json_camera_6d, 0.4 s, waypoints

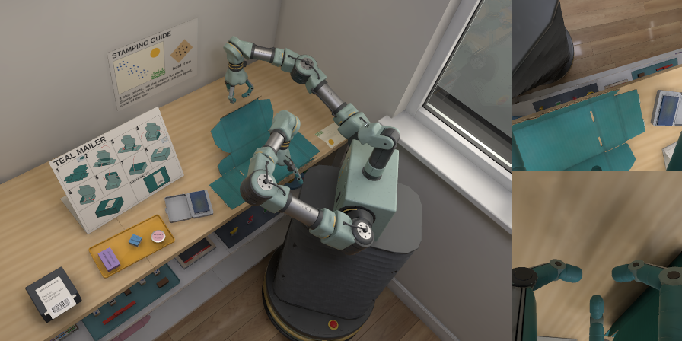R -80 -308 1986, -1 70 72, 64 55 -53, 40, tips 0 -28 133, 25 14 133, -24 14 133. L 57 34 1719, -20 81 55, -50 40 -77, 142, tips 0 108 127, 93 -54 130, -95 -55 129. Base. Camera 2360, 11 -60 -79
{"right": {"position": [-0.080, -0.308, 1.986], "rotation": [0.765, -0.458, 0.453, 0.644, 0.550, -0.531], "gripper": 0.040, "thumb": [0.000, -0.028, 0.133], "index": [0.025, 0.014, 0.133], "middle": [-0.024, 0.014, 0.133]}, "left": {"position": [0.057, 0.034, 1.719], "rotation": [0.846, 0.423, -0.325, -0.496, 0.401, -0.770], "gripper": 0.142, "thumb": [0.000, 0.108, 0.127], "index": [0.093, -0.054, 0.130], "middle": [-0.095, -0.055, 0.129]}, "base": [0.000, 0.000, 0.000]}

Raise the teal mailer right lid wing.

{"right": {"position": [-0.081, -0.307, 1.984], "rotation": [0.765, -0.459, 0.452, 0.644, 0.551, -0.531], "gripper": 0.040, "thumb": [0.000, -0.028, 0.132], "index": [0.025, 0.014, 0.133], "middle": [-0.024, 0.014, 0.132]}, "left": {"position": [0.056, 0.036, 1.718], "rotation": [0.846, 0.423, -0.324, -0.496, 0.403, -0.769], "gripper": 0.142, "thumb": [0.000, 0.108, 0.128], "index": [0.095, -0.054, 0.129], "middle": [-0.095, -0.055, 0.128]}, "base": [0.012, 0.043, -0.137]}
